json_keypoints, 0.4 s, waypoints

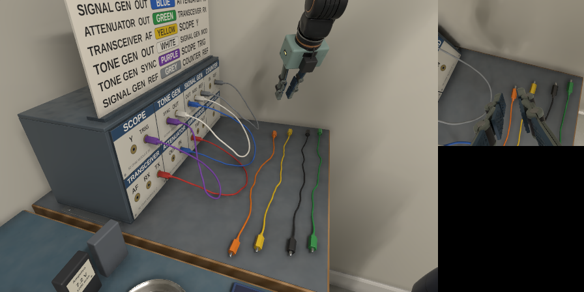R 548 -233 172, 39 -33 -86, -65 -76 0, 23. Camera 235 477 440, 54 -67 -51, -79 -62 -3
{"arm": {"points": [501.6, -194.1, 275.6, 561.6, -217.3, 172.1, 534.0, -249.7, 172.1]}}

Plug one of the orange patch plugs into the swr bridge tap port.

{"arm": {"points": [551.1, -192.4, 161.6, 594.7, -239.4, 58.0, 555.8, -256.5, 58.1]}}
